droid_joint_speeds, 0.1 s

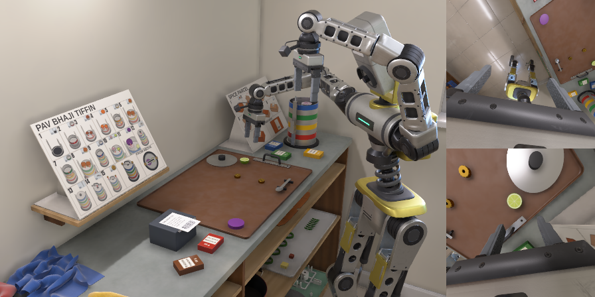R joints 48 98 -58 99 95 -73 -12, 349 -523 119, 12 3 -99, 24 -97 0, 63. L joints 158 13 -130 67 -26 106 -141, 389 109 507, 0 0 -100, 0 -100 0, 110. Torso joints 477. Base. Camera 1001 1452 928, -24 -89 -38, -97 26 0

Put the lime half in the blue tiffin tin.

[-0.03, -0.41, 0.03, -0.19, -0.26, -0.01, 0.28, 0.43, 0.01, 0.01, 0.00, 0.02, 0.00, 0.00, 0.01, 0.00, 0.000, 0.000, 0.000, 0.00]
